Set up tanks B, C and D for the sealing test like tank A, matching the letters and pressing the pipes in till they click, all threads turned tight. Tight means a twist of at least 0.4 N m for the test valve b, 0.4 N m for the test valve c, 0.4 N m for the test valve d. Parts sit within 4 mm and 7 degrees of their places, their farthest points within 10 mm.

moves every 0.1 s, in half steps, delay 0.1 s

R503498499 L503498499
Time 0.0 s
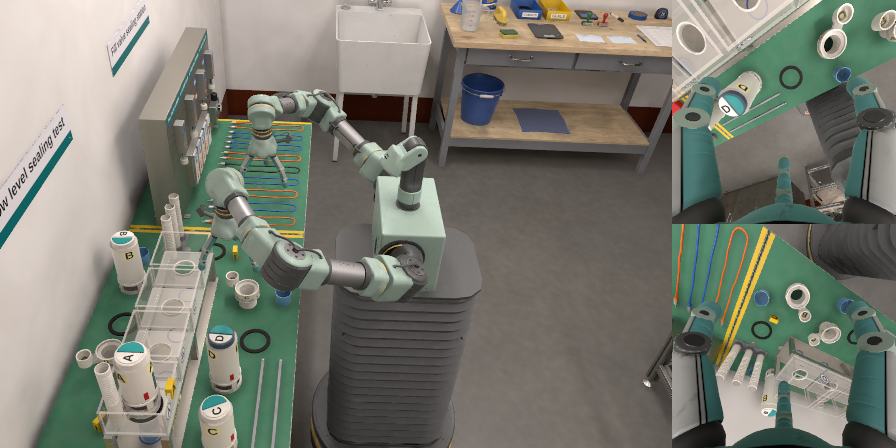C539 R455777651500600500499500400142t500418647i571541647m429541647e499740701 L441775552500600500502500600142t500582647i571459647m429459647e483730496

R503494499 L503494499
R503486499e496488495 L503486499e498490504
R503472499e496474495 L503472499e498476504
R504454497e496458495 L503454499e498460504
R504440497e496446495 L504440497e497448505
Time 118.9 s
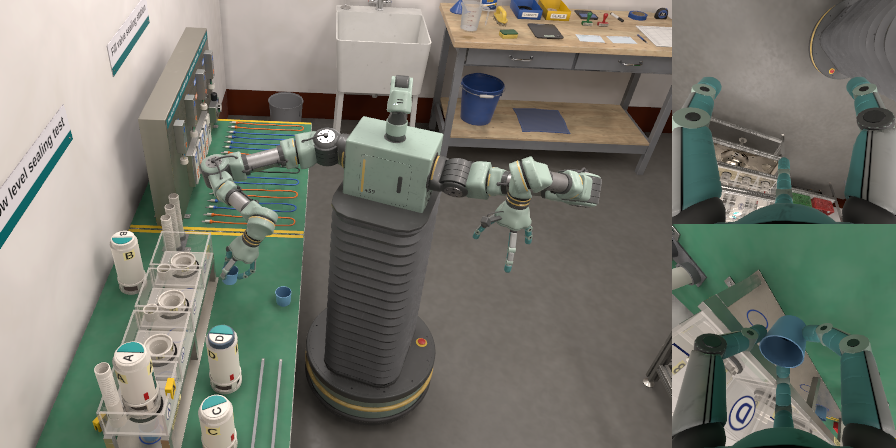C539 R432837598455589500545523414046t500469646i526516646m472515646e417779655 L626765558500600500419500559142t500582647i571459647m429459647e681737589

R462558500498502499500
R465532502
R476516503
R487506503
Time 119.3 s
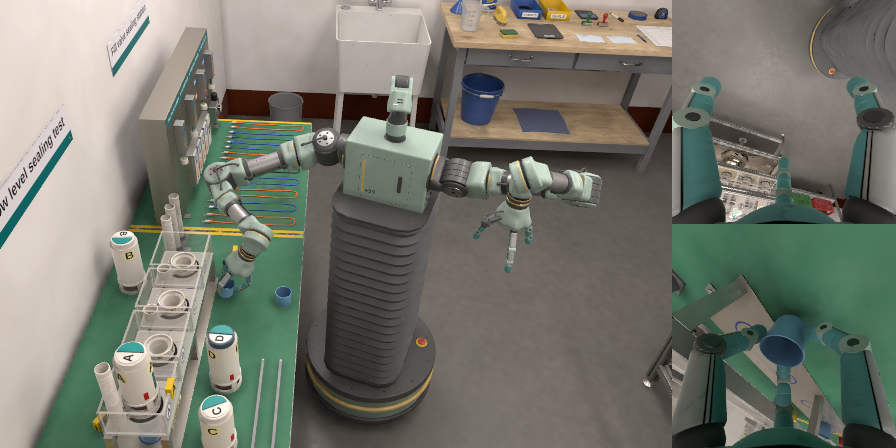C539 R427849598455589501543523413046t500469646i527516646m473515646e419786657 L626765558500600500419500559142t500582647i571459647m429459647e681737589

hold
hold
hold
hold
hold
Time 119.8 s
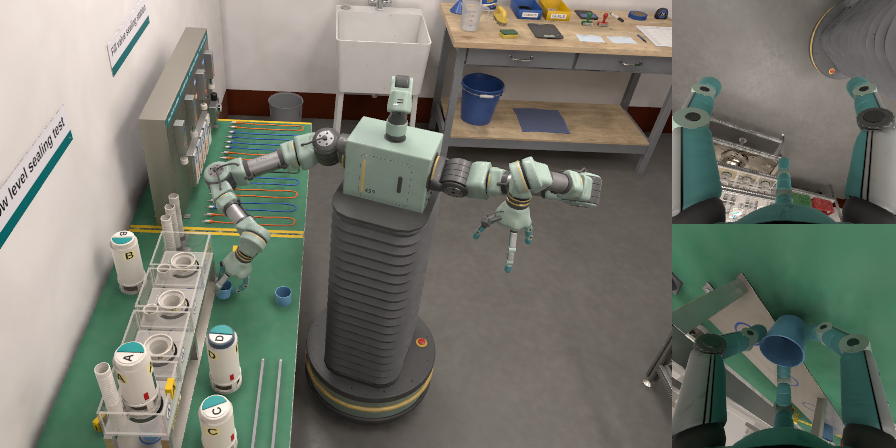C539 R425850598455589501543523413046t500469646i527516646m473515646e419786659 L626765558500600500419500559142t500582647i571459647m429459647e681737589

hold
hold
hold
R497498501
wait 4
R492502503
R480506503
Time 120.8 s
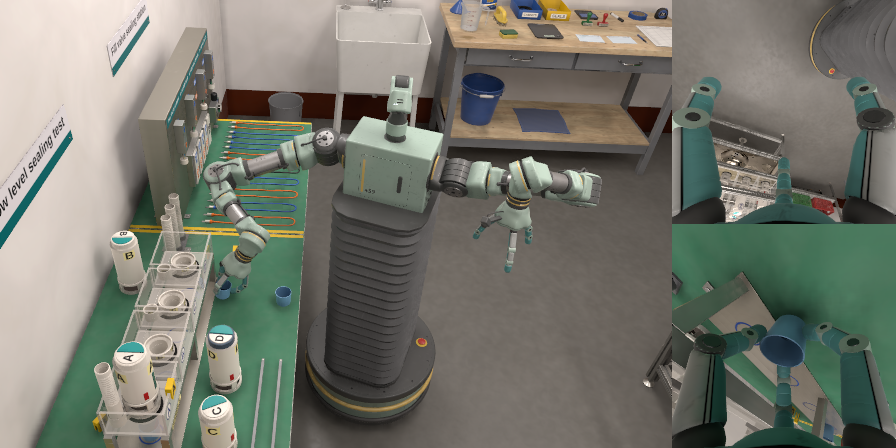C539 R425850598455589501543523413046t500469646i527516646m473515646e419786659 L626765558500600500419500559142t500582647i571459647m429459647e681737589

R473510504
R470510505
R476512503
R483512502i494498498m506495498
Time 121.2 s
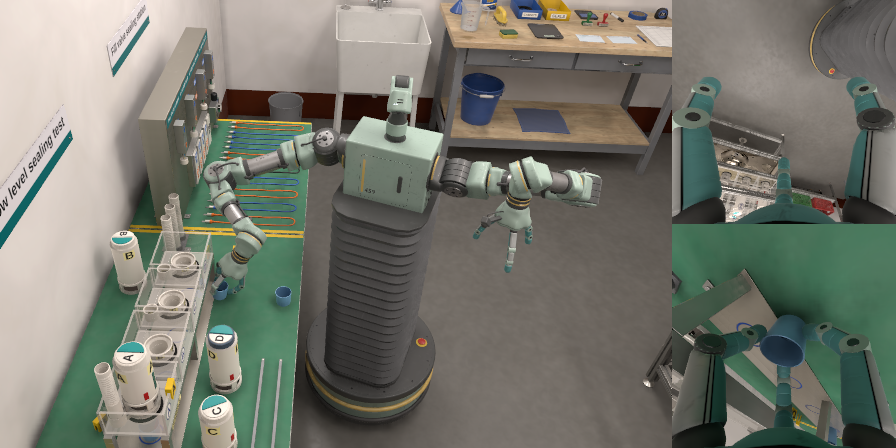C539 R422851598455589501543523413046t500469646i527516646m473515646e418786660 L626765558500600500419500559142t500582647i571459647m429459647e681737589

R490508502
R495504502t500503499i496498498m504496498
Rt500501500i499499500m502499500
Rt500499500i501500500m500501500
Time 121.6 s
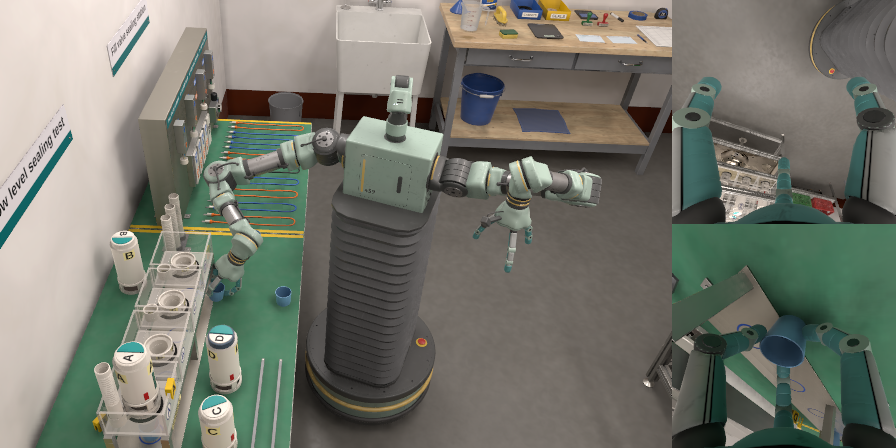C539 R419853598455589501543523413046t500469646i527516646m472515646e418787661 L626765558500600500419500559142t500582647i571459647m429459647e681737589

Rt500498500i502501500m498502500
Rt500497500i503502500m497502500
Rt500496500i504502500m497502500
Rt500492500i507504500m494504500
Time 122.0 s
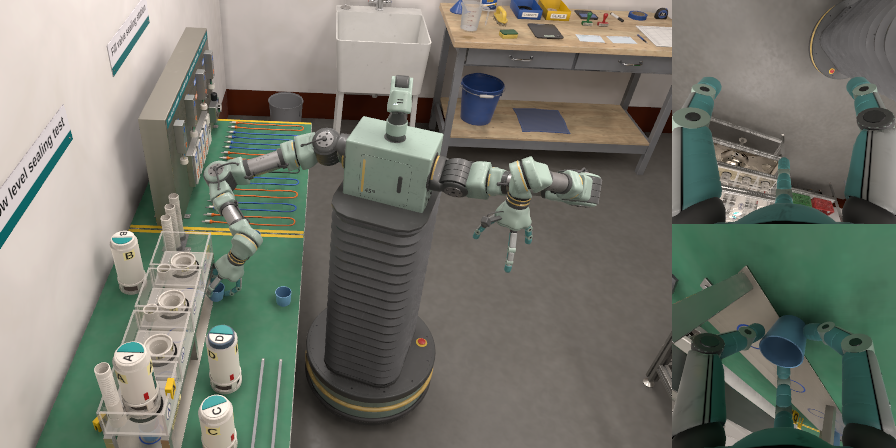C539 R419853598455589501543523413052t500466646i529517646m470517646e418787661 L626765558500600500419500559142t500582647i571459647m429459647e681737589

Rt500493500
Rm496503500
Rt500498500i502501500
R502496501m499501500
R509486500
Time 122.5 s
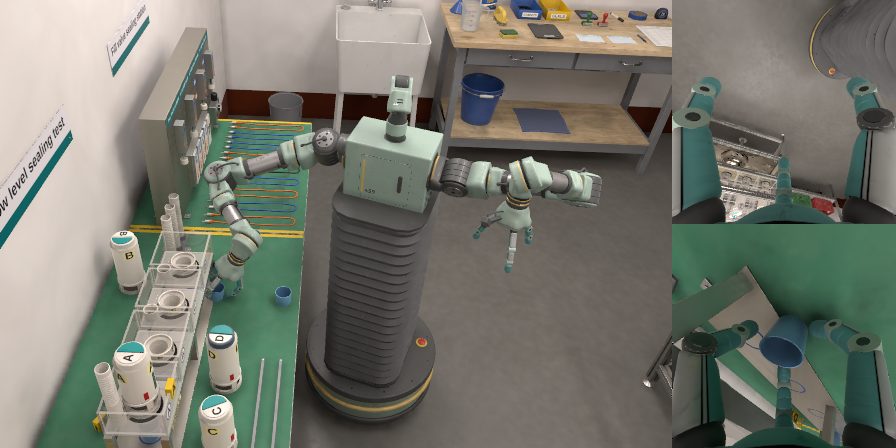C539 R419853598455589501543523413066t500459646i535521646m465521646e418787661 L626765558500600500419500559142t500582647i571459647m429459647e681737589

R518474500
R531468500
R542468501
R553474503500500504500
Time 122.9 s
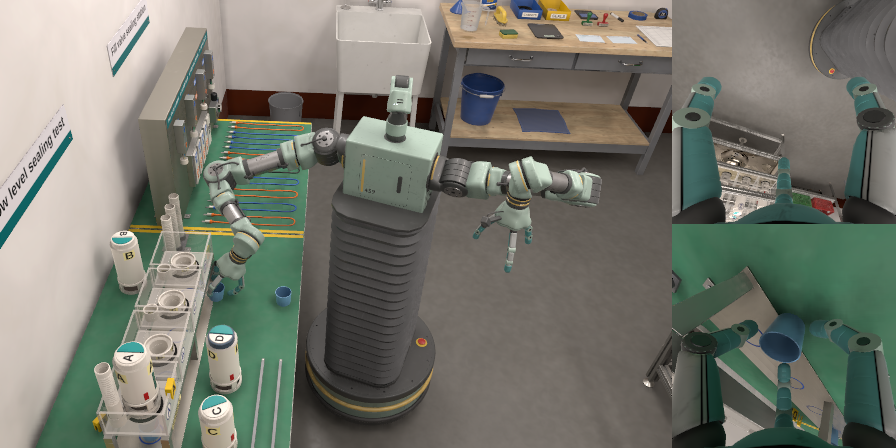C539 R421851598455589501543523413067t500458646i536521646m464521646e418786660 L626765558500600500419500559142t500582647i571459647m429459647e681737589

R554482501501500507500t500504500i497498500m503498500
R543490500501500512500t500512500i490494500m510494500
R529498501501500516500t500512500m510494500
R517504502502500519500t500512500i490494500m510494500
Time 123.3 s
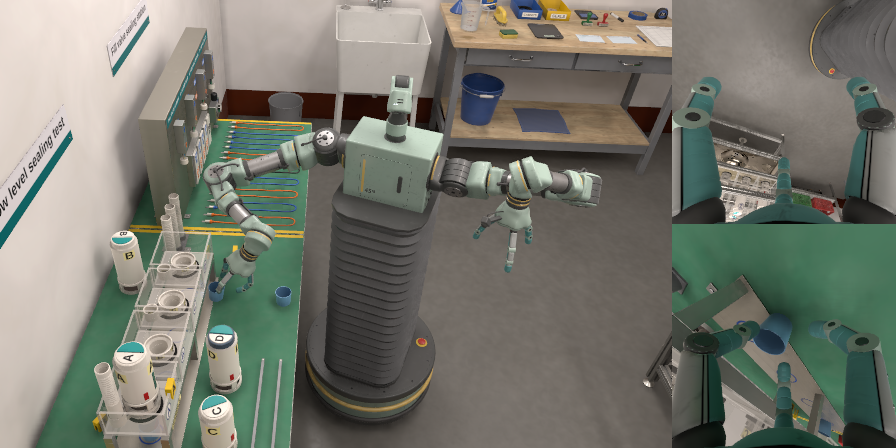C539 R429848598452588501543524413059t500463647i533519646m467519647e419786656 L626765558500600500419500559142t500582647i571459647m429459647e681737589

R510506503501500521500t500512500i490494500m510494500
R508508502500500522500t500512500i490494500m510494500e514520469
R508506502500500522500t500510500i490494500m510494500
R508508502500500522500t500505500i496498500m505497500
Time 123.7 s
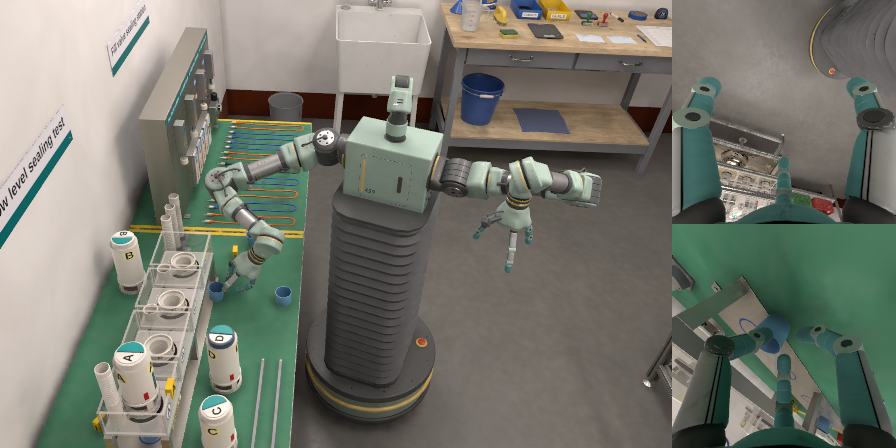C539 R431848598443582501540529413030t500479647i521512646m479512647e420787651 L626765558500600500419500559142t500582647i571459647m429459647e681737589

R508506502500500522500t500503500i496498500m504497500
R508508502500500522500t500503499i497498499m504498498
R506506501500500522500t500506498i493496497m507496497e514496455
R506508501501500521500t500501499i499499499m502499499
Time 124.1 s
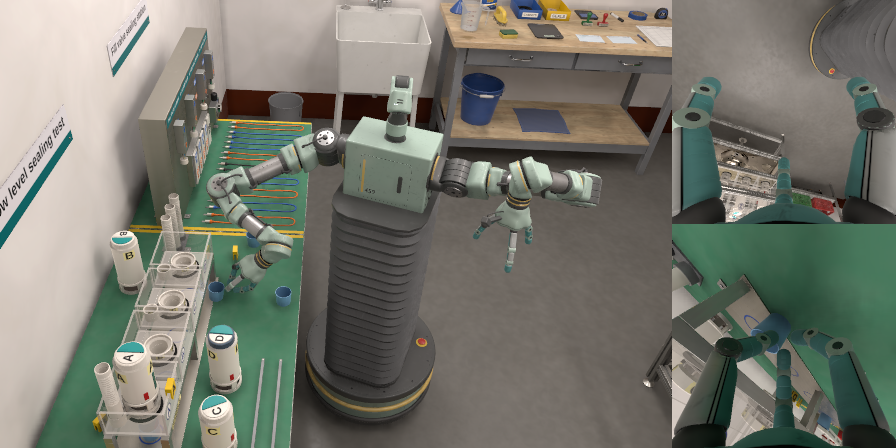C539 R432850598434575501536533413016t500485646i515508646m486508647e423789646 L626765558500600500419500559142t500582647i571459647m429459647e681737589

R506506501501500521500t500498501i500500501m499501501
R506506501501500521500i502501502e520486445
R505506503500500522500
R508508502500500522500
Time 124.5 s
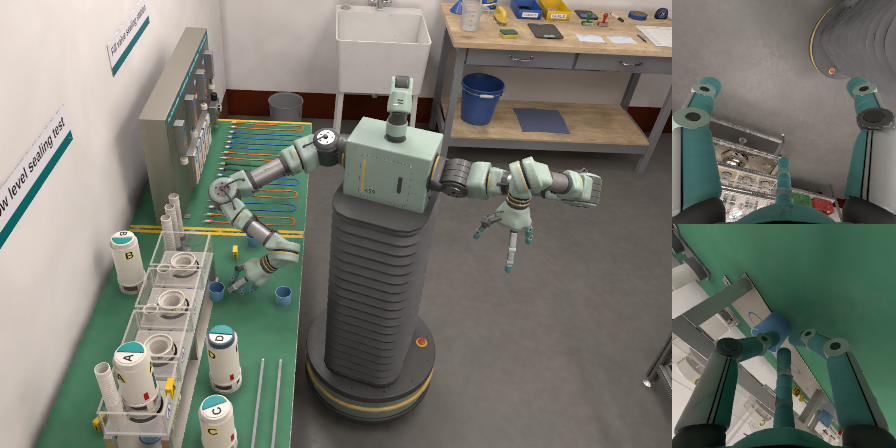C539 R432851598426567501532537413014t500485646i513507646m487507646e425788639 L626765558500600500419500559142t500582647i571459647m429459647e681737589

R505508503500500522500e528484438
R502510501502500519500e527486444
R496512503501500516500e523490456
R496510503e516492470
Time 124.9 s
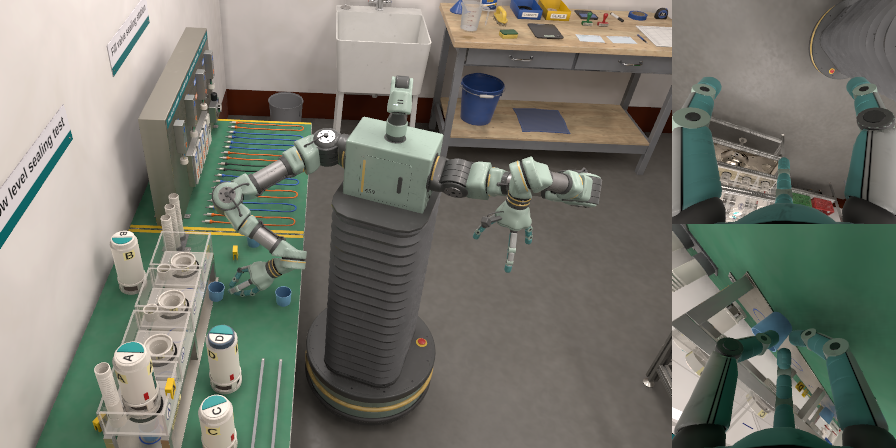C539 R433852598418558501528541413015t500485647i513508647m487508646e429785630 L626765558500600500419500559142t500582647i571459647m429459647e681737589

R496508503499500506500e511494479
Re506496488
hold
hold
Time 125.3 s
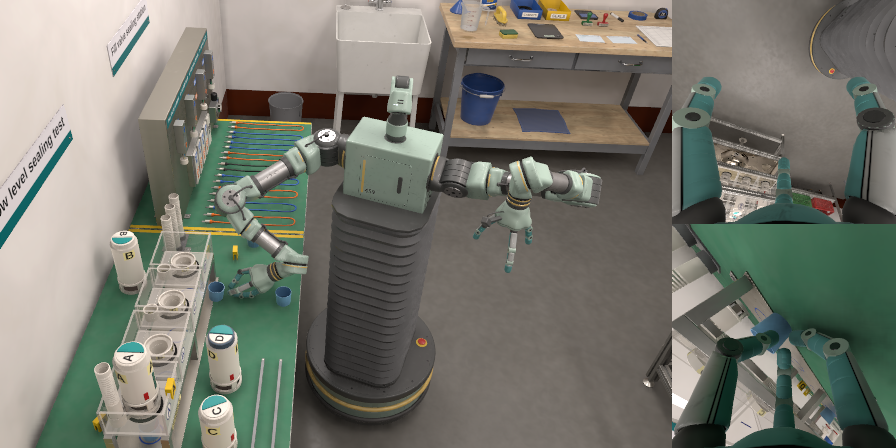C539 R432854598416554501526542413015t500485647i513508647m487508646e431784626 L626765558500600500419500559142t500582647i571459647m429459647e681737589

hold
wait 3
R492498503
R483498502
R473498504e490496515
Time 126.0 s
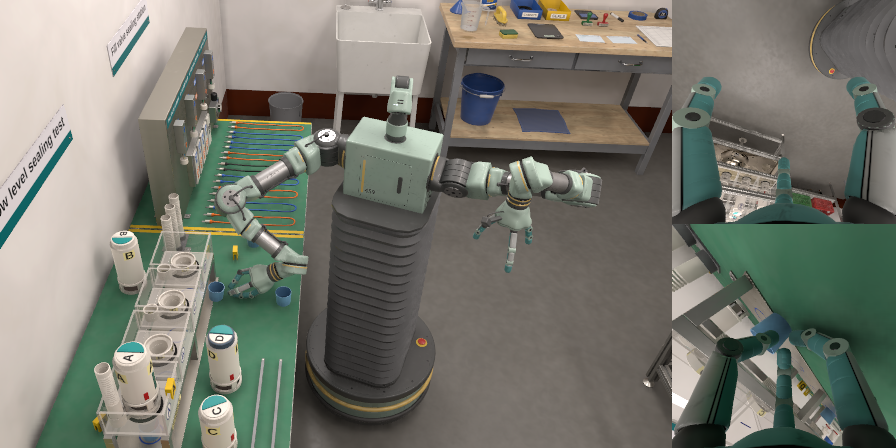C539 R432854598416554501526542413015t500485647i513508647m487508646e431784626 L626765558500600500419500559142t500582647i571459647m429459647e681737589

R470498505
R469496504
R469496504
R465498502
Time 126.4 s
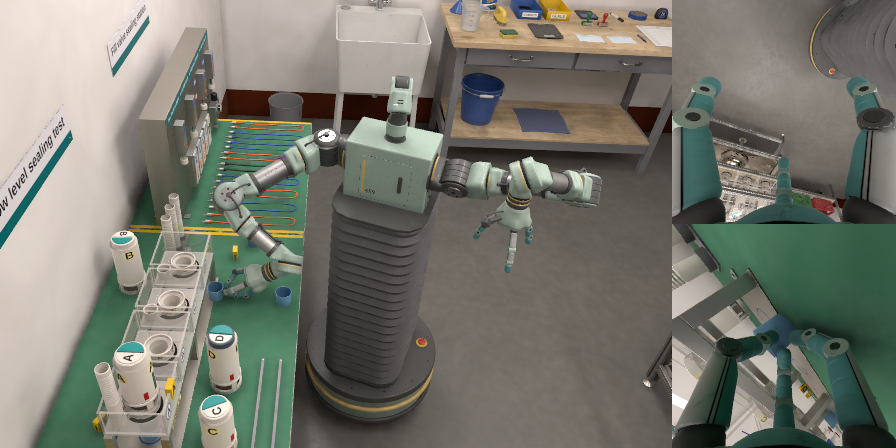C539 R427854598416554501526542413015t500485647i513508647m487508646e429783629 L626765558500600500419500559142t500582647i571459647m429459647e681737589

R458498503
R452498502
R448498505
R446498504
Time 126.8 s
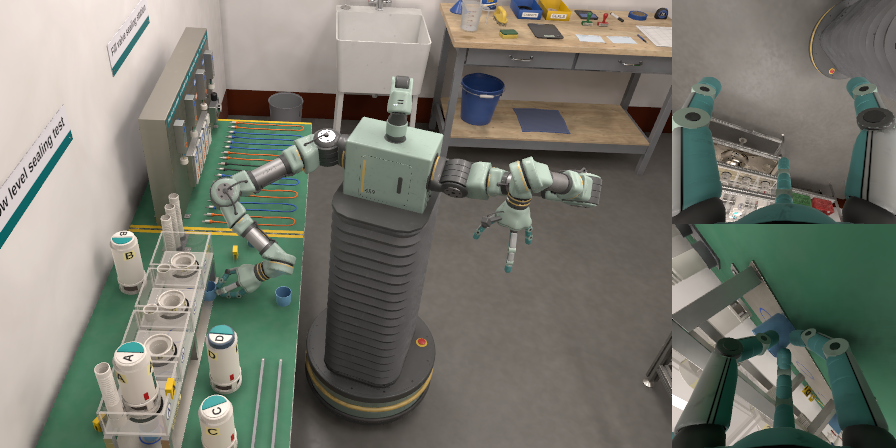C539 R421854598416554501526542413015t500485647i513508647m487508646e426783634 L626765558500600500419500559142t500582647i571459647m429459647e681737589

R446498504
R446496504e487508538
R446496504
R451496504
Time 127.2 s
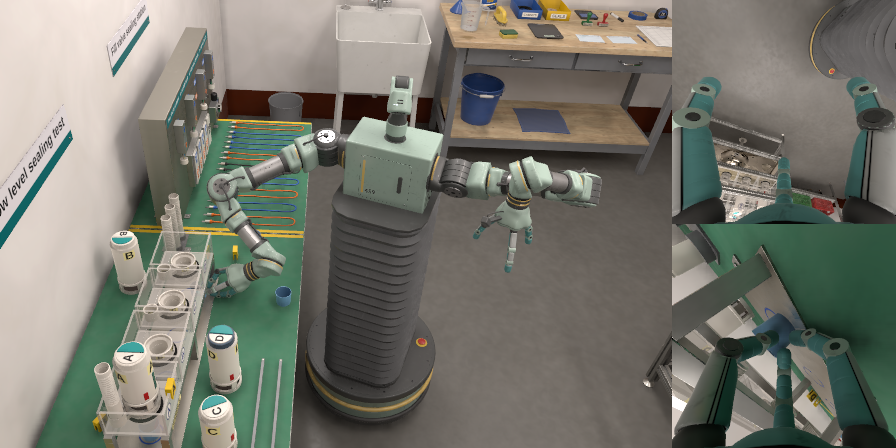C539 R413854598416554501526542413015t500485647i513508647m487508646e423783640 L626765558500600500419500559142t500582647i571459647m429459647e681737589

R458498503
R467498503
R476498503
hold
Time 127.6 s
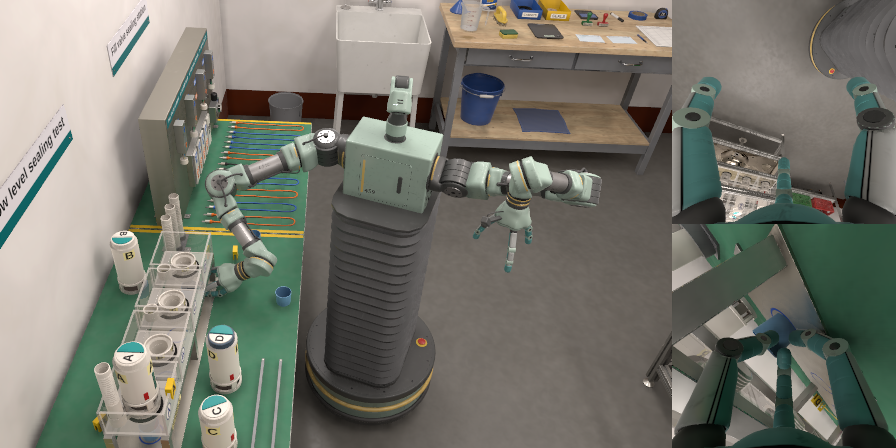C539 R406854598416554501526542413014t500485647i513508647m487508646e421783645 L626765558500600500419500559142t500582647i571459647m429459647e681737589

hold
hold
hold
R499498502
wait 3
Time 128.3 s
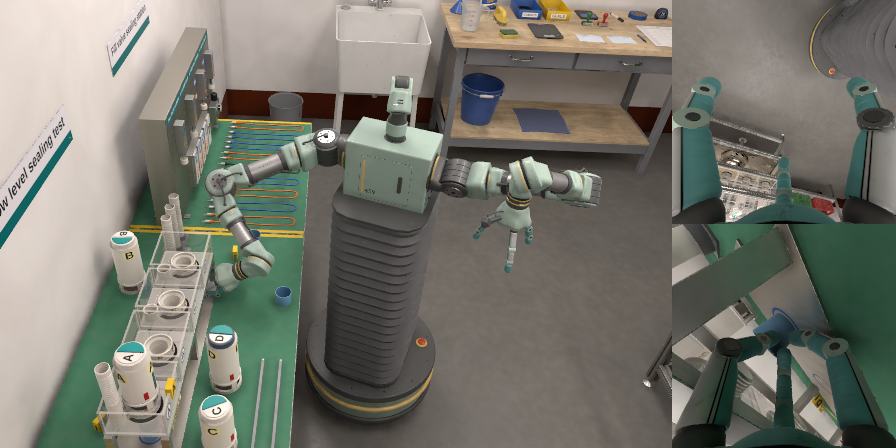C539 R405854598416554501526542413014t500485647i513507647m487508646e421783646 L626765558500600500419500559142t500582647i571459647m429459647e681737589

R520496501
R542494501
R579490500
R608484500
R623472501e533486414
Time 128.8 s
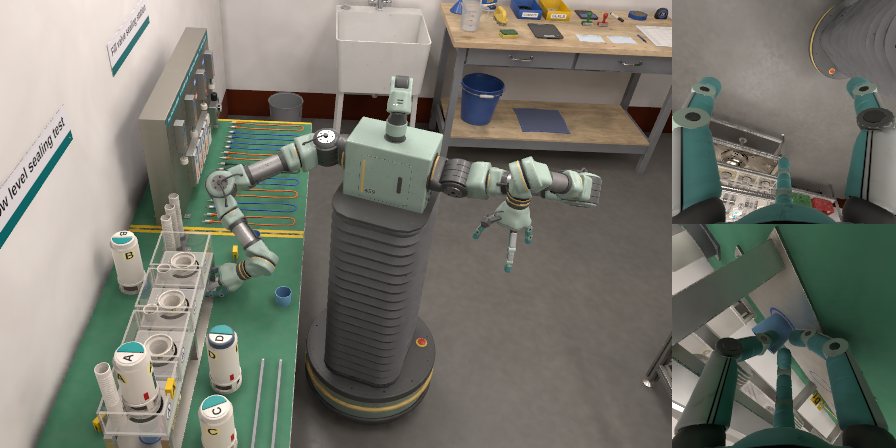C539 R410853598416554501526542413014t500485647i513507647m487508646e422784644 L626765558500600500419500559142t500582647i571459647m429459647e681737589

R621454502501498498500t500496500i504502500m496502500e536452399
R580420510501496494500t500490500i509505500m491505500
R536388518501494489500t500491500i508505500
R497364528501492485500
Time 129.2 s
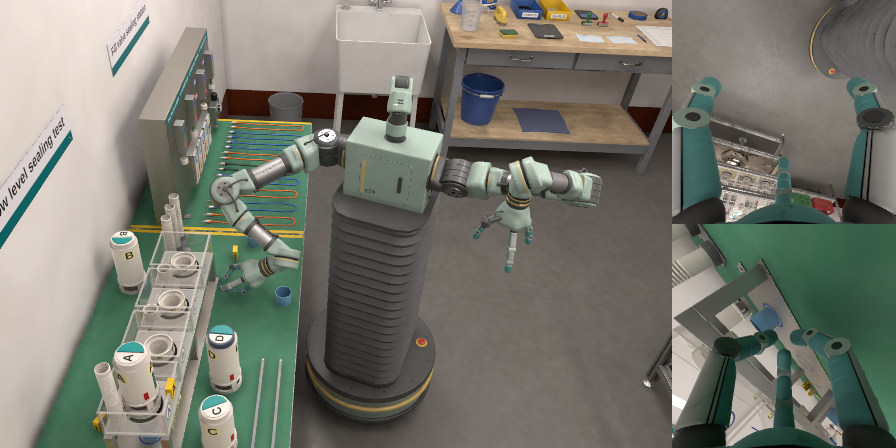C539 R428848598416555500528542413022t500481647i516509647m484509646e427779631 L626765558500600500419500559142t500582647i571459647m429459647e681737589

R480354530499490484500e456386581 Le498498499
R472352533500490482500
R470352532500490482500
R466356539502488479500
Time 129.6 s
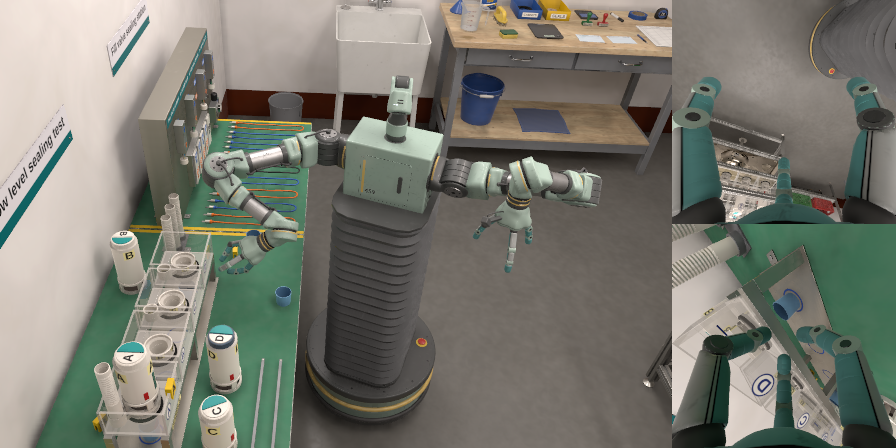C539 R427827602421562496535539415034t500475647i522513647m478513646e420762641 L626765558500600500419500559142t500582647i571459647m429459647e681737589

R463364546503484472500
R460386556504480466500
R458414564506476463500
R461446570507474461500
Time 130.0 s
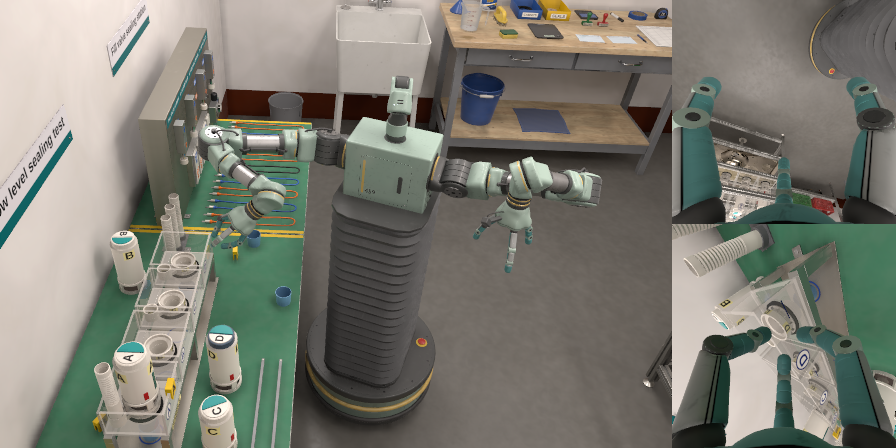C539 R422807608431572492546535418034t500475647i522513647m478513646e415753664 L626765558500600500419500559142t500582647i571459647m429459647e681736589

R467470573510472460500
R476488573510472458500
R487504572512472459500
R499526572512472459500
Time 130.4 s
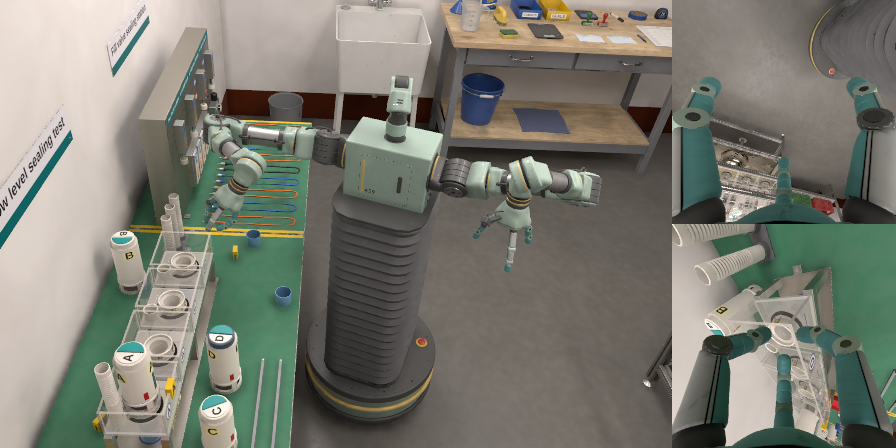C539 R416801620453587487566525429034t500475647i522513647m478513646e416759693 L626765558500600500419500559142t500582647i571459647m429459647e681736589

R508552572514472460500
R515582571515474463500
R521606567516476465500
R527622561514478469500
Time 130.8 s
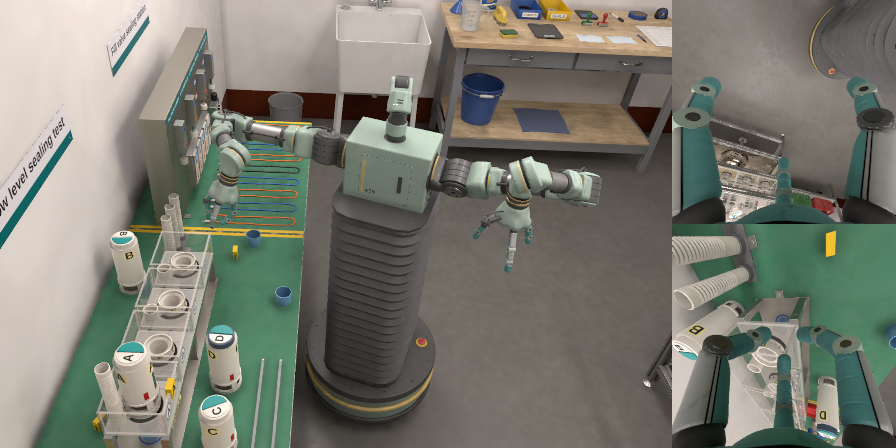C539 R417808629471595488578516439034t500475647i522513647m478513646e419762704 L626765558500600500419500559142t500582647i571459647m429459647e681736589

R530630556515480472500
R534632551514482473500
R537628551513484475500
R536608543511486479500
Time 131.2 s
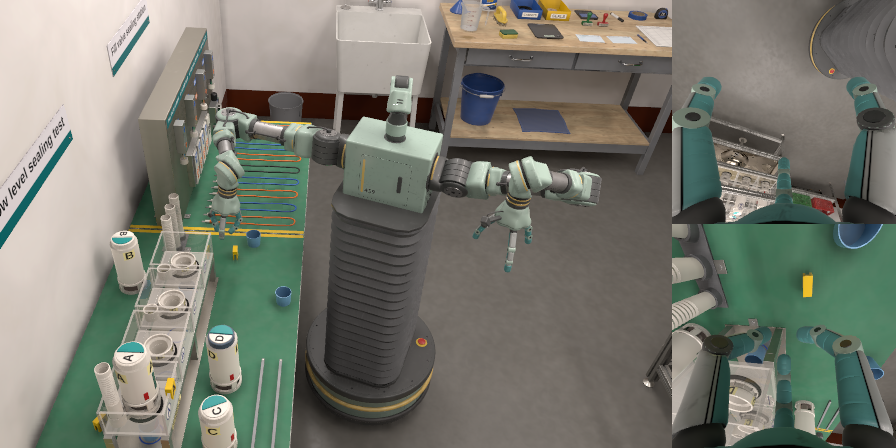C539 R422827638488599494586507449034t500475647i522513647m478513646e422764711 L626765558500600500419500559142t500582647i571459647m429459647e681736589

R529584535508488484500
R521556524506492489500
R512534515
R509516509502498496500
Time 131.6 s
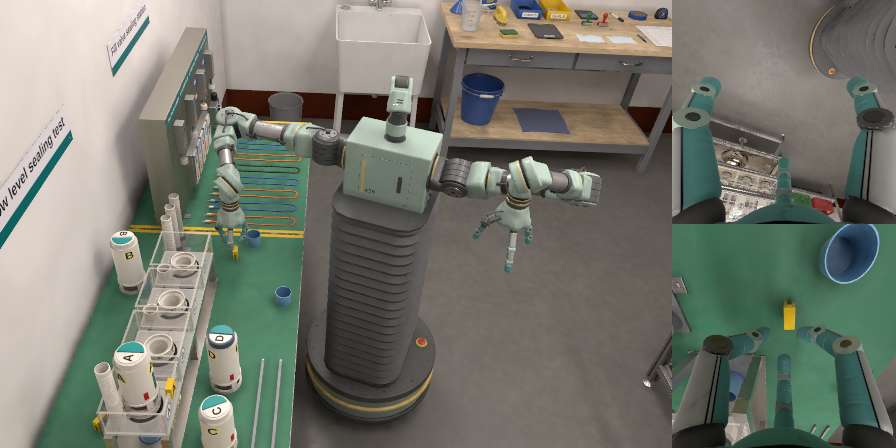C539 R427842644498600499589501455034t500475647i522513647m478513646e422765712 L626765558500600500419500559142t500582647i571459647m429459647e681736589

R504506505
hold
hold
hold
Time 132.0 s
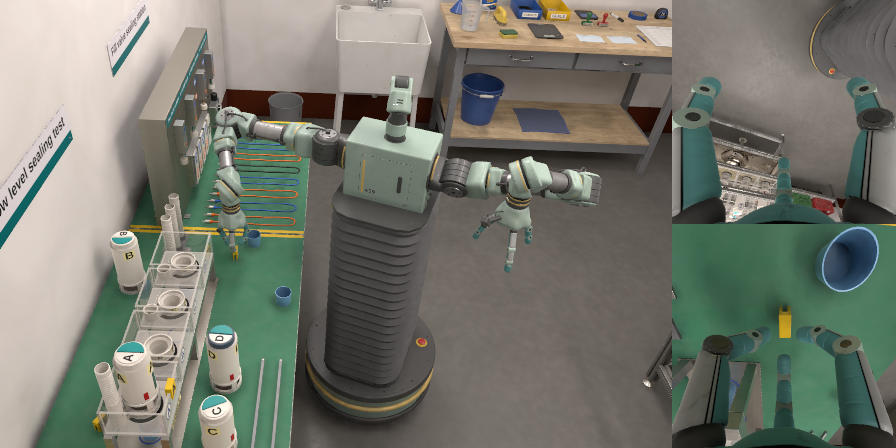C539 R428845645500600500590500456034t500475647i522513647m478513646e422765712 L626765558500600500419500559142t500582647i571459647m429459647e681736589

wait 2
R504514502
R504530502
R504538502
R502536501500498500500
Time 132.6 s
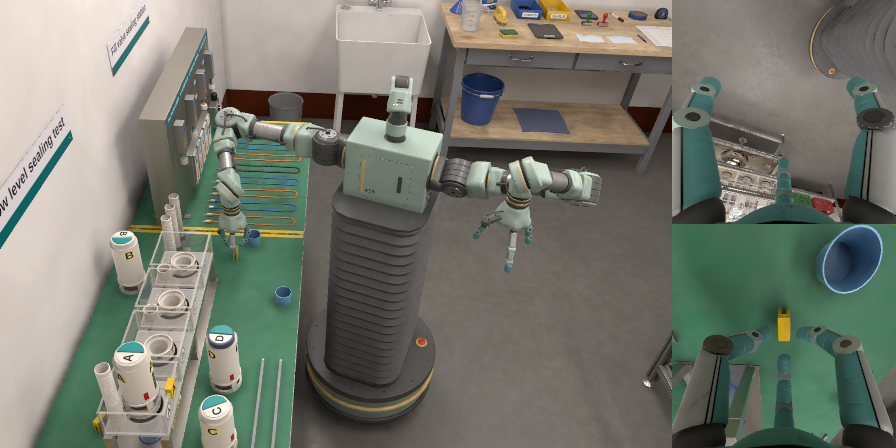C539 R428847645500600500590500456034t500475647i522513647m478513646e422765711 L626765558500600500419500559142t500582647i571459647m429459647e681736589

R501528503
R501518503
hold
hold
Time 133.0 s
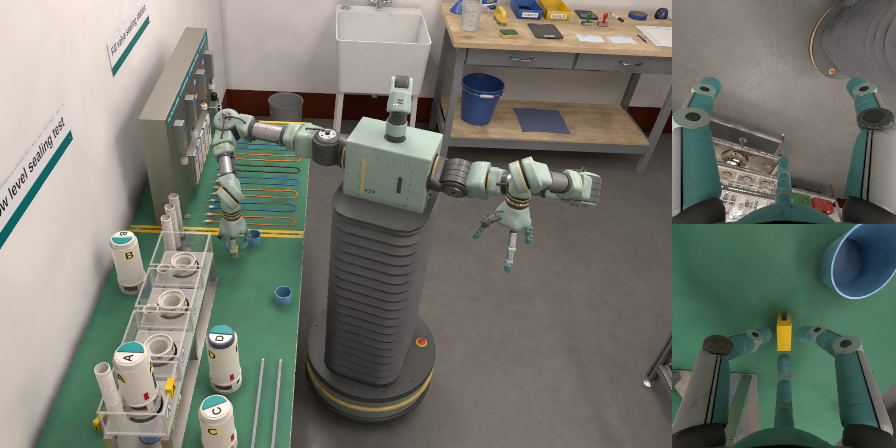C539 R428852645500600500590500457034t500475647i522513647m478513646e421765709 L626765558500600500419500559142t500582647i571459647m429459647e681736589

R502500501
Rt500505500i496498500m503498500
Ri496497500m504498500
Rt500506500i496497500
Rt500505500i495497500m504498500
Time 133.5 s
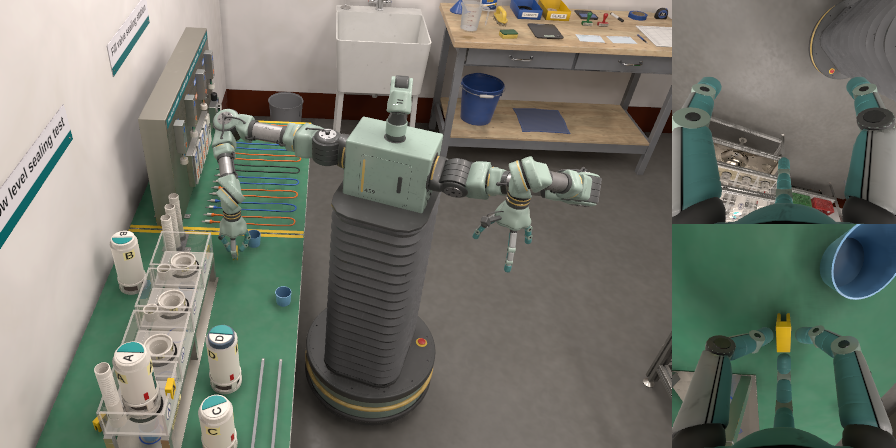C539 R428853645500600500590500457029t500478647i519511647m480512646e421765709 L626765558500600500419500559142t500582647i571459647m429459647e681736589

Rt500505500i495497500m504498500
Rt500505500i495497500m504498500
Rt500501500i499500500m504498501
Rm504497500
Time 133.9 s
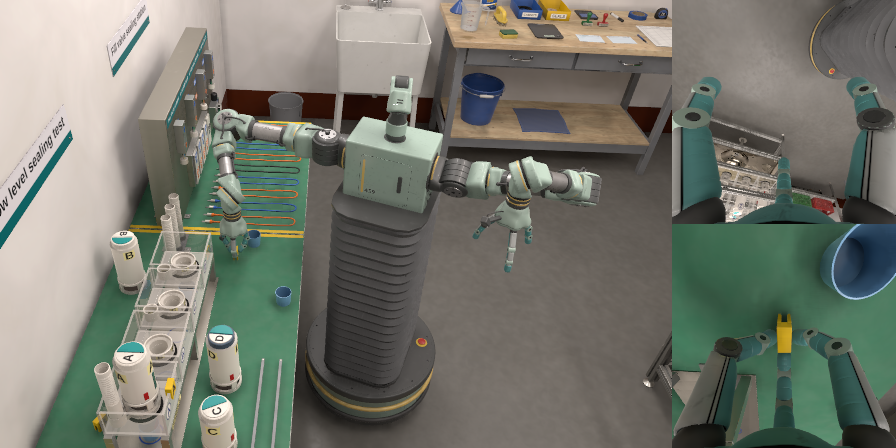C539 R428853645500600500590500457019t500484647i515509647m484509646e421765709 L626765558500600500419500559142t500582647i571459647m429459647e681736589

Rm504497500
hold
Rt500505498i494496497m504498498
Rt500508497i491494496m506497497
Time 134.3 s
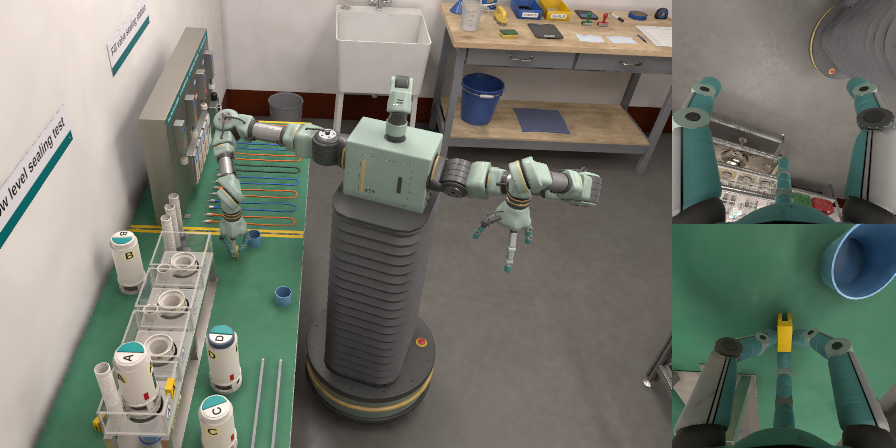C539 R428852645500600500590500457017t500483647i515509647m488507647e421765709 L626765558500600500419500559142t500582647i571459647m429459647e681736589

hold
Rm505497497
Ri493494496
hold
